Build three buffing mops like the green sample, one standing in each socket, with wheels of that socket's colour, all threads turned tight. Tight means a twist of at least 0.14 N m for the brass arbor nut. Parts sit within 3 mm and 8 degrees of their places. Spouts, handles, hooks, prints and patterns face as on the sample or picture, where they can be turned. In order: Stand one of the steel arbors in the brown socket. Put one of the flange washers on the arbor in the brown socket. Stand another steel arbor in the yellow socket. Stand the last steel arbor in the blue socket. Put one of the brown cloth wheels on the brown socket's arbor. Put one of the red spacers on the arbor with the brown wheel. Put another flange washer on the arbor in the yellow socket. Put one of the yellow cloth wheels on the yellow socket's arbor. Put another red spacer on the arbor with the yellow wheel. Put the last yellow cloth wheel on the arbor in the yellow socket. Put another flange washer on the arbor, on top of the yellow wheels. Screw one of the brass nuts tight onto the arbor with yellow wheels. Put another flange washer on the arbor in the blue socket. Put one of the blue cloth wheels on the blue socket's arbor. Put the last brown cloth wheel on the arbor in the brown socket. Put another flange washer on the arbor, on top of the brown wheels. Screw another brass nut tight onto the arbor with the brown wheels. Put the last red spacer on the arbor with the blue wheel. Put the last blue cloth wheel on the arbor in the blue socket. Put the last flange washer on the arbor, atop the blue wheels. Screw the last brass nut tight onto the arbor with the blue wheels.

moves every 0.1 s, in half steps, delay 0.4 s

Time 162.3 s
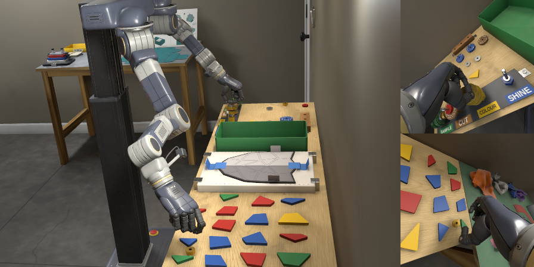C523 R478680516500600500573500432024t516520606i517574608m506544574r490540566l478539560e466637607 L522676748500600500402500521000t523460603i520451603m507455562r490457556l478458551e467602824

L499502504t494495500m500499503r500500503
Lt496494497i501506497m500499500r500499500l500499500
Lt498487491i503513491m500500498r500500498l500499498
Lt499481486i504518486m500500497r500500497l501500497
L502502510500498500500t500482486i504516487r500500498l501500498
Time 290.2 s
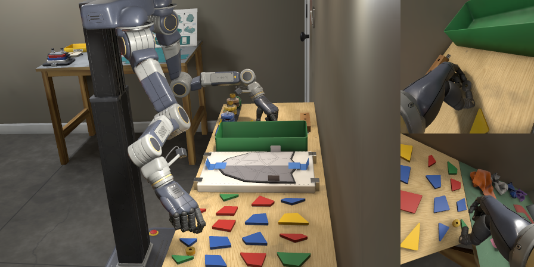C523 R478680516500600500573500432024t516520606i517574608m506544574r490540566l478539560e466637606 L554699728494600494427500569015t517474607i517432608m506456575r490460566l478461559e465654767

Lt501495499i501504499m500500497r500500497l501500497
Li501505499m500500497r500500497l501500497
Lm500500497r500500497
Lm500500497r500500497l500500498
Lm500500497r500500497l500500498
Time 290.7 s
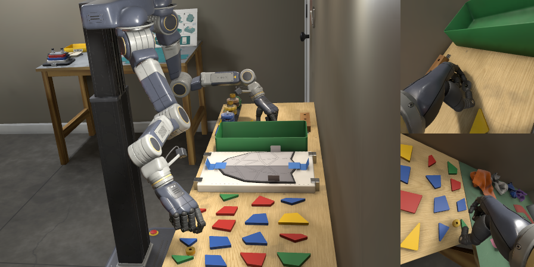C523 R478680516500600500573500432024t516520606i517574608m506544574r490540566l478539560e466637606 L554699728494600494427500569014t517474606i517434607m506456572r490460564l479461558e465654767

hold
Lt500497498m500500497r500499498l500499498
L498494500
L494484501
L488470502m500499498r500499499l500499499
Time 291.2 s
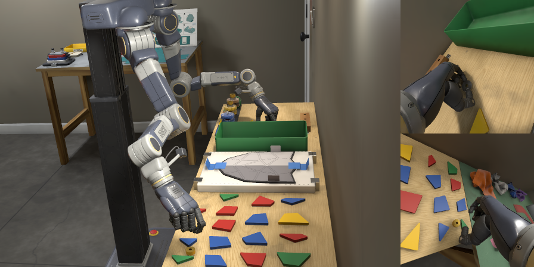C523 R478680516500600500573500432024t516520606i517574608m506544574r490540566l478539560e466637606 L554699728494600494427500569013t518473607i518434608m506456567r490460559l479461554e465654767

L478458500500502500500
L461450499500506500500
L443446498500508500500r499499499
L428444497500510500500
L420444494500512500500
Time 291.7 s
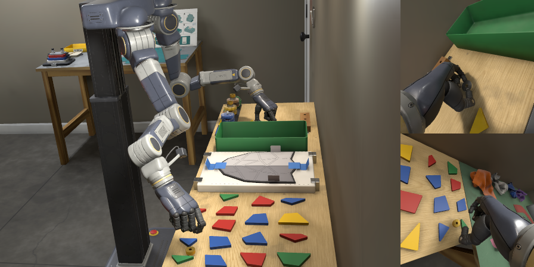C523 R478680516500600500573500432024t516520606i517574608m506544574r490540566l478539560e466637606 L552694728494600494428500569014t518473607i518434608m506456564r490459558l478459552e464654767

L416444495500512500500
L416444497500510502500
L422452496500510502500
L428466497500510502500
L440486496500508502500
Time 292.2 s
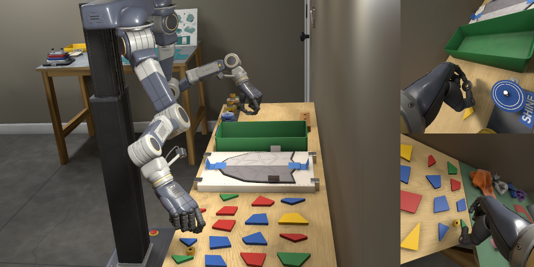C523 R478680516500600500573500432024t516520606i517574608m506544574r490540566l478539560e466637606 L535679726494600494434501575014t518473607i518434608m506455563r490458557l478459552e453656758

L459508499e465486451
L478516500
L490510500
hold
hold
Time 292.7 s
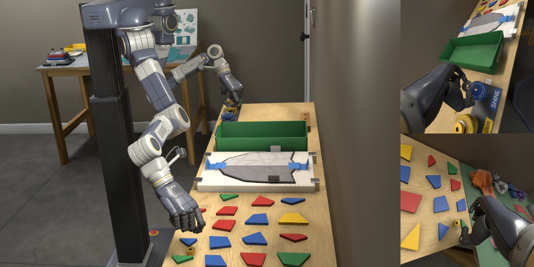C523 R478680516500600500573500432024t516520606i517574608m506544574r490540566l478539560e466637607 L516670725494600495440500580014t518473607i518434608m506455563r490458557l478459552e440654743

hold
L500504502
L501508504
L501510504
L499510504
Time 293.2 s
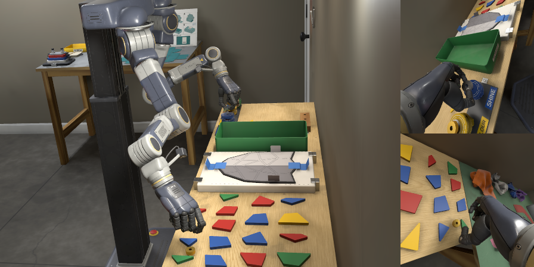C523 R478680516500600500573500432024t516520606i517574608m506544574r490540566l478539560e466637607 L514672725493600495440500580014t518473607i518434608m506455563r490458557l478459552e436652738

L498510502
L498510502
L498506502
hold
hold
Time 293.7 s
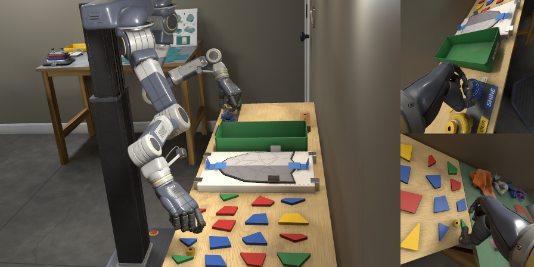C523 R478680516500600500573500432024t516520606i517574608m506544574r490540566l478539560e466637607 L514675725493600495440500580014t518473607i518434608m506455563r490458557l478459552e436652737

L498504502
L498510502
L498510500
L498508502
hold
hold
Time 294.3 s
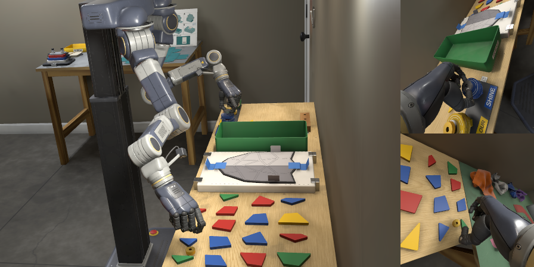C523 R478680516500600500573500432024t516520606i517574608m506544574r490540566l478539560e466637607 L514676725493600495440500580014t518473607i518434608m506455563r490458557l478459552e435652737

hold
hold
R500512502500490500500
R500526502500478500500
R500534502500472500500 L498500500
R500538502500472498500
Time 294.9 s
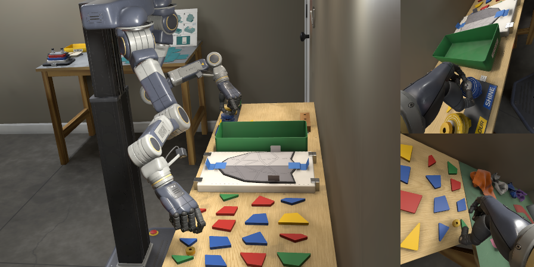C523 R478680516500600500573500432024t516520606i517574608m506544574r490540566l478539560e466637607 L514678725493600495440500580014t518473607i518434608m506455563r490458557l478459552e435651736

R500538502500478498500
R500534502498486500500
R500518502498492500500
hold
hold
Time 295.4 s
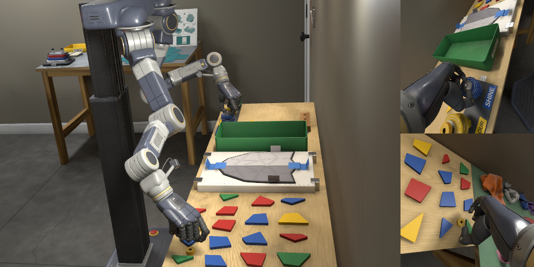C523 R478689516500600501586500449024t516520606i517574608m506544574r490540566l478539560e463635602 L514678725493600495440500580014t518473607i518434608m506455563r490458557l478459552e434651736

hold
R496510501t500503500i500497500
R496520501t500502500i500497499
R498522500t501508498i501492497m500500497r500500498l501500498
R498520500t500501500i500499500m500499500r500499500l501500500
R498514502t501506499i501494499m500499499r500500498l500500499
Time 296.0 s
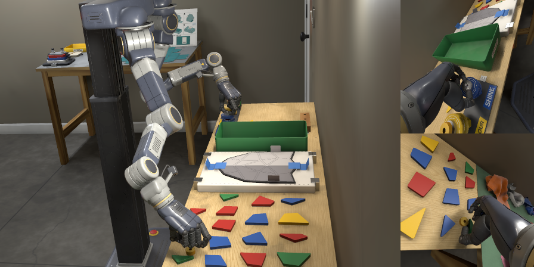C523 R478692516500600500588500453024t516520606i517574608m506544574r490540566l478539560e461634601 L514678725493600495440500580014t518473607i518434608m506455563r490458557l478459552e435651736

R498506502t500498501i499503501m500500502r500500501l500500501
R498502502
hold
Ri500501501
Ri500501501
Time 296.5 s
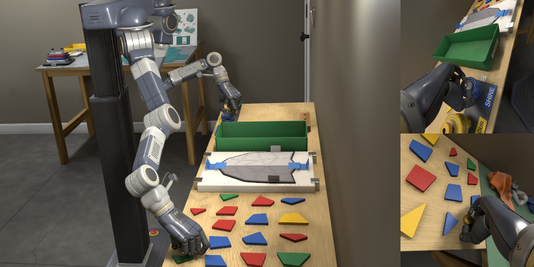C523 R478698516500600500588500453016t517525606i517568607m506543573r490540565l479539559e459634600 L514678725493600495440500580014t518473607i518434608m506455563r490458557l478459552e435651736

Rt500504500i500497501
Ri500496500
Rt501504500i501495500
Rt501503500i501495500
Ri501495500
Rt500499500i500499500
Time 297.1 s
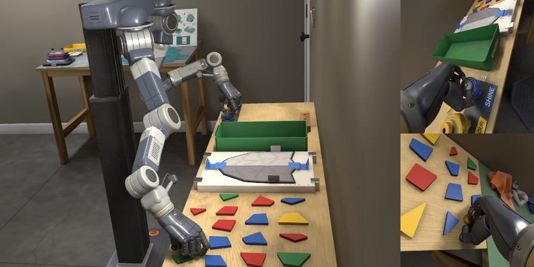C523 R478699516500600500588500453016t517525606i517569608m506544575r490540566l479539560e459634600 L514678725493600495440500580014t518473607i518434608m506455563r490458557l478459552e435651736

Rt500500499i500498498m500500499r500500499l500500499
Rt500502499i500497498m500500497r500500497l500500497
hold
Rt500503499i501496499m500500497r500500497
Rt500503499m500500497r500500497l501501498 Lt499498499i501506498r500499500
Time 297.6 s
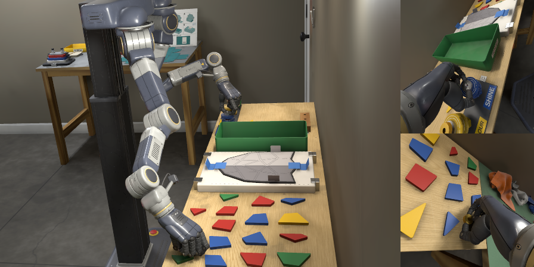C523 R478699516500600500588500453012t518527606i518564608m506544575r490540566l479539560e459634600 L514678725493600495440500580014t518473607i518434608m506455563r490458557l478459552e435651736

Rm500500497l501501498
Rm500500497r500500497l501501498
Rm500500497l500500498
hold
Rm500500497r500501498l500501498 Li500504498
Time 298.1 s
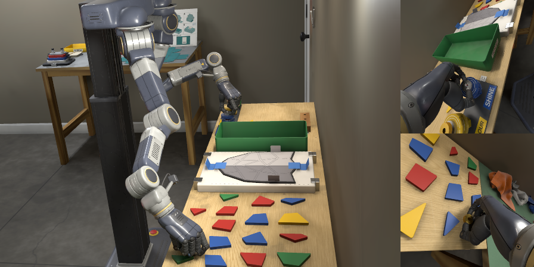C523 R478699516500600500588500453010t518529606i518564608m506544570r490540562l478540556e459634600 L514678725493600495440500580014t517473607i518434608m506455563r490458557l478459552e435651736

Lt500499500i500501500
Lt500501500i500499500
Rm500501500r500502499 Lt500503500i500498500
Lt500504501i500497500
Lt500505501i500496500
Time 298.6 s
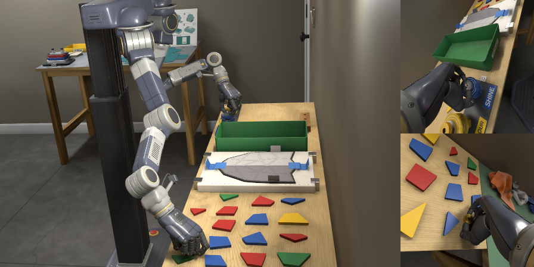C523 R478699516500600500588500453010t518529606i518564608m506544566r490540559l478541553e459634600 L514678725493600495440500580014t517473607i518435608m506455563r490457557l478459552e435651736

Lt499505500i499494500m500501505r500500503l500501502
Lt499504499i499495499m500500506r500502506l501502505
Lm500500506r500501504
Lt500500499m500500506
R498496502 L498496502m500501505r500502503l500500502
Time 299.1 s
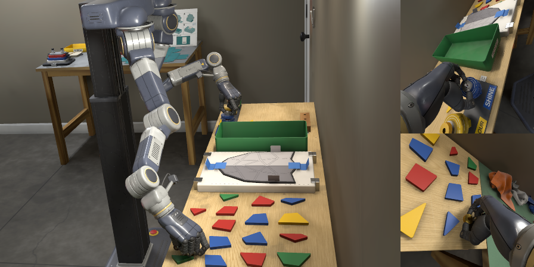C523 R478699516500600500588500453010t518529606i518564608m506545565r490543557l479542552e459634600 L514678725493600495440500580020t517477608i517431608m506455563r490457557l478459552e435651736

R499486506 L498484502r500502504
R502474514 L501468504l500500502
R506466531500492500500 L508450513498498500500r500500502
R510466553500484500500 L514438524498494500500l501500502
R514472577500478500500 L528438542500492500500
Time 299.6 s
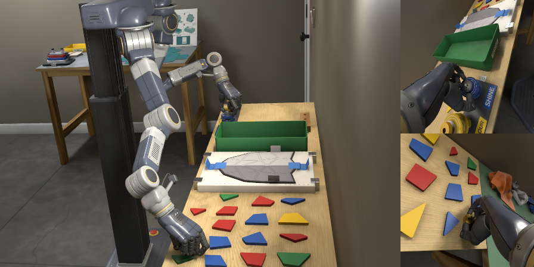C523 R478698516500600500588500453010t518529606i518564608m506545565r490543557l479542552e459634600 L514678725493600495440500580025t516481606i517426607m506456573r490459562l479461557e435651736

R519480594502472500500 L538442554500492500500
R521482604502470500500 L543444561500490500500
R521482606500470500500 L544444563498490500500
R519484608500468500500 L543444561498490500500
R519484608502468500500e489528565 L543444559500490500500e566474586
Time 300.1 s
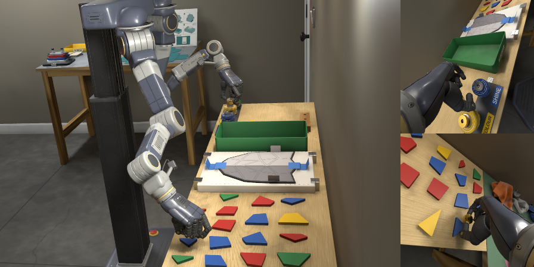C523 R480691527500600500593500463010t518529606i518564608m506545565r490543557l479542552e463640609 L518664730493600495437500578025t516481606i517426607m506457574r490460566l479461559e445655748

R521484606502468500500 L543448557500490500500
R521484606502468500500 L540458554500492500500
R519484608502468500500 L530482541500494498500
R519484608504470497500 L519504529
R519486606504470497500 L509508517
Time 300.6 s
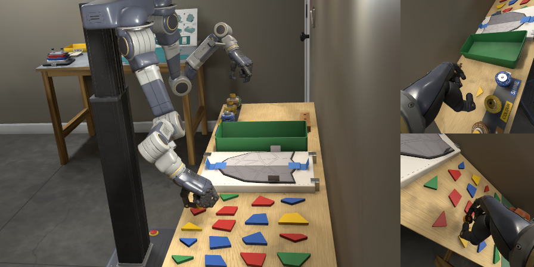C523 R486686556499600499600500491010t518529606i518564608m506545565r490543557l479542552e461650629 L531649747494600494430500571025t516480606i517426607m506457574r490460566l479461560e465652773

R519486606502468500500
R519486606502468500500
R519488606502470500500
R519488606502470500500
R519488606502470500500
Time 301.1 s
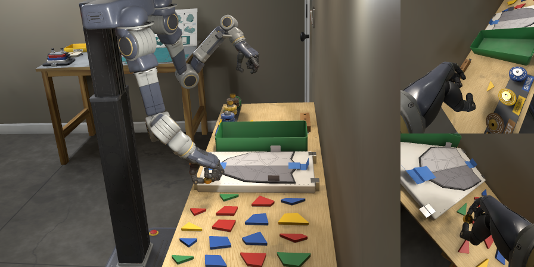C523 R492682586500600499598500521010t518529606i518564608m506545565r490543557l479542552e450655646 L539645757494600493427500568025t516480606i517426607m506457574r490460566l479461560e472648781

R517488607502470500500
R517488605502470500500
R517488605502468498500
R515488607502468498500
R515488607500470500500
